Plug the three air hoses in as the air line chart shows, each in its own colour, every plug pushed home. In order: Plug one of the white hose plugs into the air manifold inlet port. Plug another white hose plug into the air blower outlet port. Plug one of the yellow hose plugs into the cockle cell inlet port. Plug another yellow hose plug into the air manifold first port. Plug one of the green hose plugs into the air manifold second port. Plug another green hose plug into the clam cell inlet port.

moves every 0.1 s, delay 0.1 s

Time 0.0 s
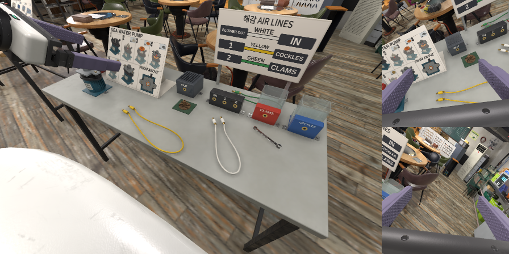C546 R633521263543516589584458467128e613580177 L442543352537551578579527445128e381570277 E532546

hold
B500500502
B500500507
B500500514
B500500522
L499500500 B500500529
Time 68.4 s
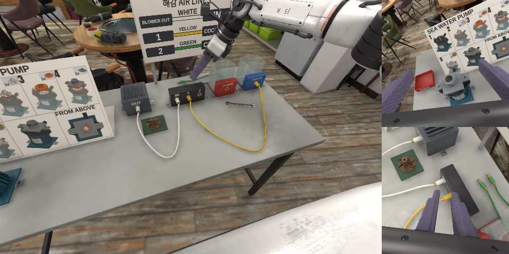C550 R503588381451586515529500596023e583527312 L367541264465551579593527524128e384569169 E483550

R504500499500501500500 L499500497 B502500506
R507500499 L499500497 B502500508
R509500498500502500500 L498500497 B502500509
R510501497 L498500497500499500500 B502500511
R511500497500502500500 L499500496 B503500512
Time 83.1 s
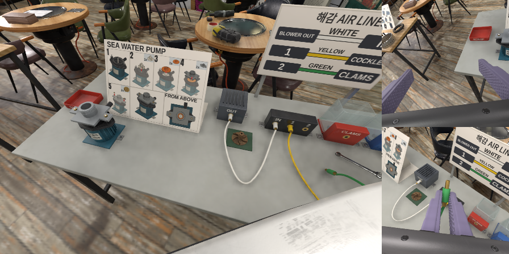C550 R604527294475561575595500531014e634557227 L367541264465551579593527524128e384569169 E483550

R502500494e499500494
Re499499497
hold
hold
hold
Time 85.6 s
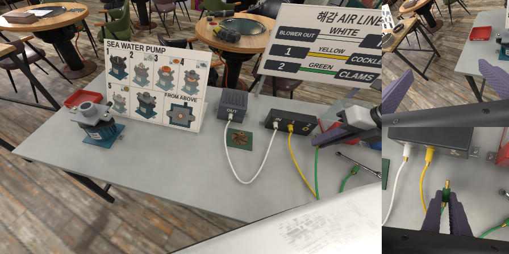C550 R606614320481595523595524482014e637547234 L367541264465551579593527524128e383569169 E483550

R505507521498503501500e500492525
R503502511e499498513
R501500505500500500500
hold
hold
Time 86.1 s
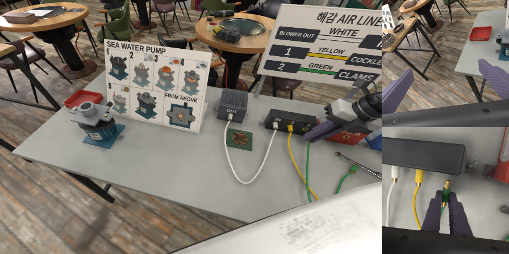C550 R609621330478596517593525474014e637544246 L367541264465551579593527524128e384569169 E483550

hold
R500499503
R500498506
R500499508
R501499509
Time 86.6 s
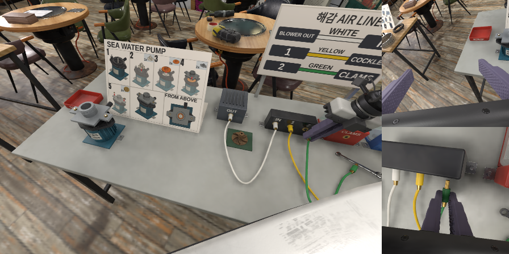C550 R609621332478596517593526474014e637543248 L367541264465551579593527524128e384569169 E483550

R502500509
R502500510501500500500
R503499512503501499500
R504499514504501499500
R504499513504501499500
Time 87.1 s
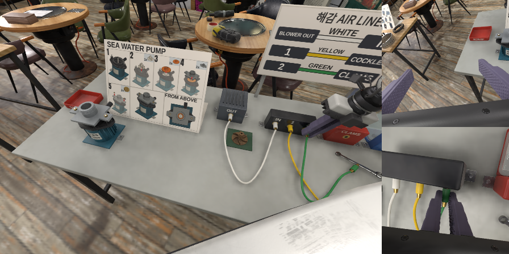C550 R609621336478596517593525474014e636542252 L367541264465551579593527524128e384569169 E483550

R504499514506502498500
R504499514507502498500
R502499509506502499500
R502499506503501499500
R501498502500500500500
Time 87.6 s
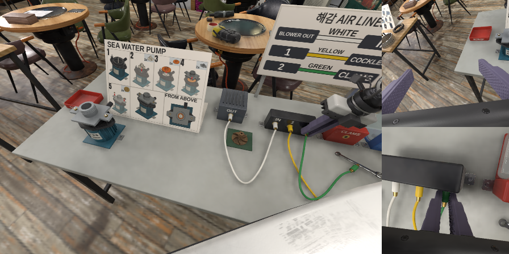C550 R610622338480596521593525474014e637542252 L367541264465551579593527524128e384569170 E483550

R500498500499500501500
R500499499
hold
hold
R501499503
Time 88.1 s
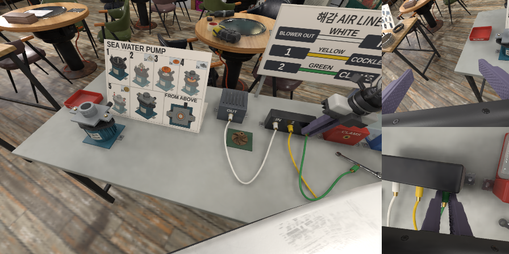C550 R610621337479596519593526474014e636542251 L367541264465551579593527524128e384569169 E483550

R502499506500500500513
R502499506
R502499506
hold
hold
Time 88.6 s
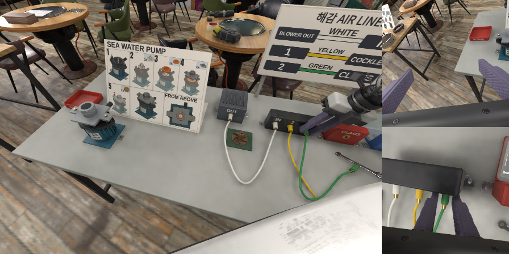C550 R610621339478596519593526474027e636541253 L367541264465551579593527524128e384569169 E483550

hold
hold
R501497501
R502492500501500499503
R505484498
R507477495501501500500
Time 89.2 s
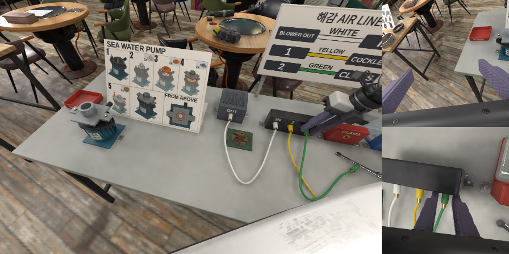C550 R611619338479596519593525474027e636541252 L367541264465551579593527524128e384569169 E483550

R510478490502505498500e502509480
R514484484504510495500e502513469
R519492477506516492500e500516459
R524499472508520490500
R526503470509522488500
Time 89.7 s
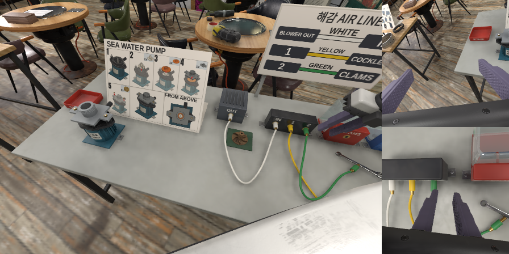C550 R619610330493595530589520459030e637547238 L367541264465551579593527524128e383569169 E483550

R526506467507524486500e493507457
R526507467506524485500e492506466
R527509467505524485500e493503474
R525510468504522486500e494501484
R522510472502520487500e498501492
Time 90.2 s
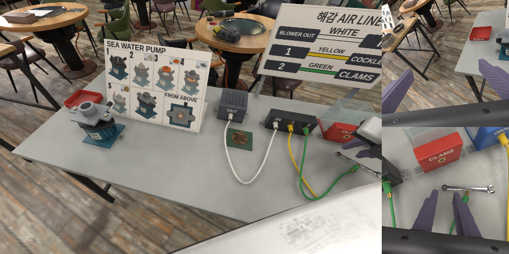C550 R632613313530588537569507428030e633550216 L367541264465551579593527524128e383569169 E483550

R516507479501515490500e499502500
R510504487500509494500
R504502494500504497500
hold
hold
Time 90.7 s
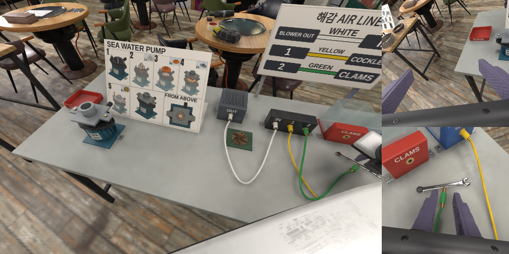C550 R639617303551580530550500414030e632551214 L367541264465551579593527524128e383569169 E483550

hold
R501505501
R502511502e504492505
R502518503e506488510
R502523503500499500500e506487513
